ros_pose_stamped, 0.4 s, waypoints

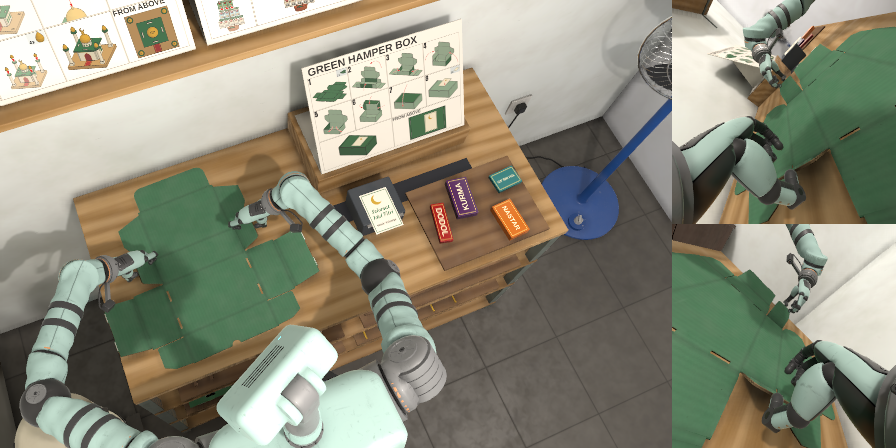R 601 -75 52, 4 17 -99, 23 96 17, 20, tips 13 17 89, 14 62 92, 5 36 62. L 593 195 52, 6 -16 -99, -31 94 -17, 20, tips 13 -17 89, 14 -61 91, 5 -36 62. Base. Camera -46 60 1604, 34 -21 -92, -40 -91 6
right_pose: {position: {x: 0.6005, y: -0.0751, z: 0.0515}, orientation: {x: 0.119, y: 0.989, z: 0.085, w: 0.011}}
right_gripper: {position: 0.0196}
right_thumb: {thumb_x: 0.0134, thumb_y: 0.0169, thumb_z: 0.0889}
right_index: {index_x: 0.0136, index_y: 0.0616, index_z: 0.0916}
right_middle: {middle_x: 0.0051, middle_y: 0.0364, middle_z: 0.0625}
left_pose: {position: {x: 0.5926, y: 0.1950, z: 0.0525}, orientation: {x: -0.159, y: 0.984, z: -0.084, w: 0.017}}
left_gripper: {position: 0.0196}
left_thumb: {thumb_x: 0.0130, thumb_y: -0.0167, thumb_z: 0.0890}
left_index: {index_x: 0.0137, index_y: -0.0614, index_z: 0.0912}
left_middle: {middle_x: 0.0052, middle_y: -0.0364, middle_z: 0.0622}
base: {forward: 0.0000, left: 0.0000, turn_left: 0.000}

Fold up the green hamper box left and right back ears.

right_pose: {position: {x: 0.5998, y: -0.0377, z: 0.0597}, orientation: {x: 0.121, y: 0.984, z: 0.129, w: 0.017}}
right_gripper: {position: 0.0142}
right_thumb: {thumb_x: 0.0163, thumb_y: 0.0222, thumb_z: 0.0886}
right_index: {index_x: 0.0135, index_y: 0.0615, index_z: 0.0916}
right_middle: {middle_x: 0.0052, middle_y: 0.0368, middle_z: 0.0619}
left_pose: {position: {x: 0.5941, y: 0.1574, z: 0.0606}, orientation: {x: -0.158, y: 0.979, z: -0.129, w: 0.020}}
left_gripper: {position: 0.0136}
left_thumb: {thumb_x: 0.0164, thumb_y: -0.0225, thumb_z: 0.0882}
left_index: {index_x: 0.0136, index_y: -0.0615, index_z: 0.0913}
left_middle: {middle_x: 0.0052, middle_y: -0.0364, middle_z: 0.0617}
base: {forward: -0.0001, left: 0.0003, turn_left: 0.001}
